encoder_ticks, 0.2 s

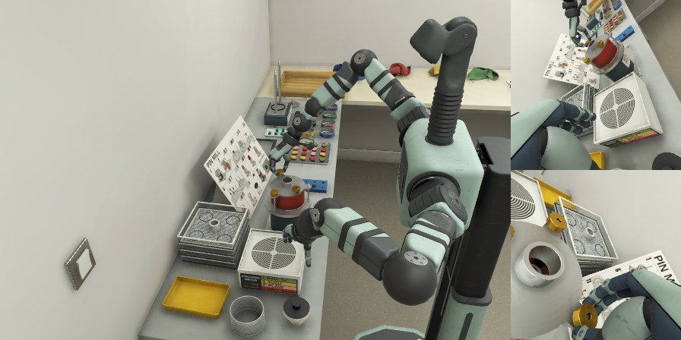R joints 133 45 11 104 5 -6 -67, 524 -297 212, -1 -1 -100, 86 51 -1, 19, tips 13 22 104, 21 54 105, 6 53 105, -8 35 48. L joints 134 73 54 132 48 -12 -85, 386 199 294, 0 0 -100, -50 87 0, 81, tips 13 11 103, 18 -89 104, 3 -90 105, -11 -90 102. Torso joints 818. Base. Camera 290 1048 1118, 20 -81 -55, -98 -20 -5
3565,2563,2175,3227,2110,1977,1286,19,13,22,104,21,54,105,6,53,105,-8,35,48,3567,2873,2660,3555,2597,1907,1076,81,13,11,103,18,-89,104,3,-90,105,-11,-90,102,818,0,0,2048

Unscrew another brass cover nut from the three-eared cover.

3497,2528,2159,3073,1992,1680,1045,3,16,48,94,18,40,100,5,41,100,-8,35,48,3567,2873,2660,3554,2597,1907,1076,81,13,10,103,18,-90,104,3,-90,105,-11,-90,102,818,0,0,2048
